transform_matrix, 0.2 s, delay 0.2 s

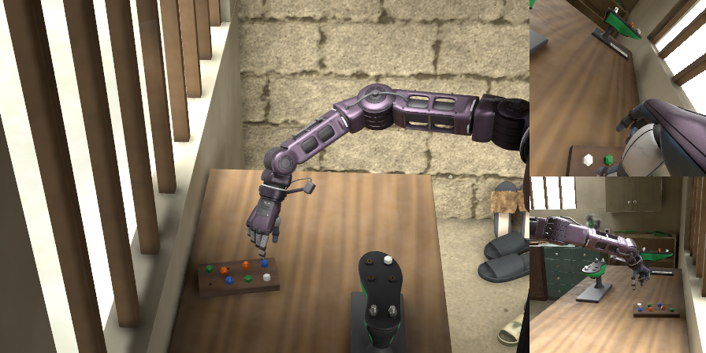R 575 -398 116, -1 1 -100, 87 49 -1, 33, tips 12 8 104, 13 71 105, 6 36 62, -8 34 55, -18 33 50. Base. Camera 1427 904 1451, -44 -68 -59, -83 56 -3
matrix: -0.486 0.874 -0.010 0.575 0.874 0.486 0.007 -0.398 0.011 -0.005 -1.000 0.116; gripper: 0.033; thumb: 0.012 0.008 0.104; index: 0.013 0.071 0.105; middle: 0.006 0.036 0.062; ring: -0.008 0.034 0.055; little: -0.018 0.033 0.050
base: 0.000 0.000 0.000

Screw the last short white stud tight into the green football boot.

matrix: -0.542 0.841 0.001 0.580 0.841 0.542 0.005 -0.404 0.003 0.003 -1.000 0.095; little: -0.017 0.033 0.050
